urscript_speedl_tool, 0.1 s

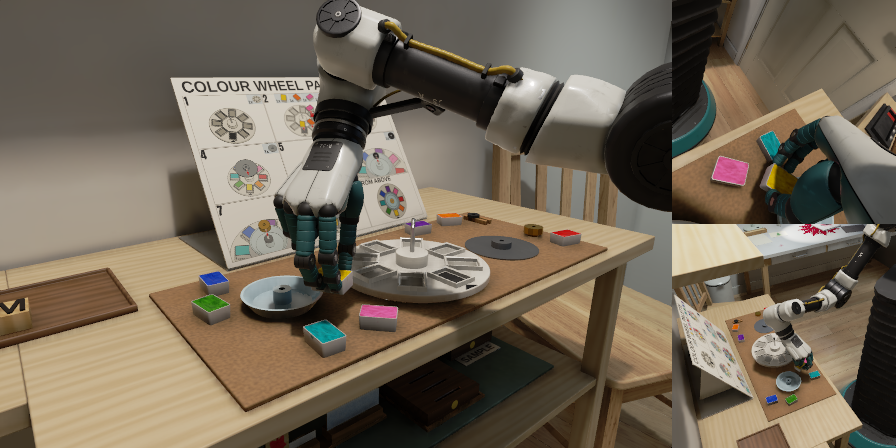R -2 192 464, 5 100 3, -44 5 -90, 25, tips 15 27 124, 23 66 125, 6 66 125, -10 41 57, -21 41 52. Base. Camera 256, 0 29 96, 100 1 0

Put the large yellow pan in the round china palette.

speedl(in_tool([0.111, -0.184, 0.005, 0.08, 0.03, 0.60]), a=5)
rq_move(231)
set_thumb([0.009, 0.036, -0.009])
set_index([0.004, -0.017, -0.001])
set_middle([0.001, -0.017, -0.001])
set_ring([0.000, 0.000, 0.000])
set_little([0.000, 0.000, 0.000])
set_base([0.000, 0.000, 0.00])
